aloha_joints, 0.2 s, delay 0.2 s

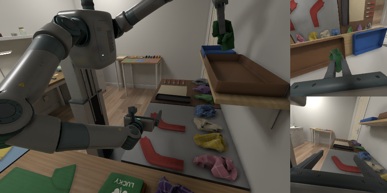R joints 37 66 -80 106 -19 43 -122, 410 -172 962, 0 98 -21, 100 0 0, 127. L joints 117 5 -104 66 -84 95 -125, 740 43 1335, 29 27 -92, -1 96 28, 17. Torso joints 849. Camera 591 -769 1377, -27 85 -46, 96 28 -5
[2.043, 0.091, -1.817, 1.156, -1.466, 1.658, -2.180, 0.14, 0.643, 1.144, -1.402, 1.855, -0.327, 0.743, -2.129, 0.99, 0.849]

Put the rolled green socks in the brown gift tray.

[1.944, -0.040, -1.845, 0.816, -1.529, 1.599, -2.387, 0.13, 0.643, 1.145, -1.402, 1.856, -0.327, 0.743, -2.129, 0.99, 0.849]
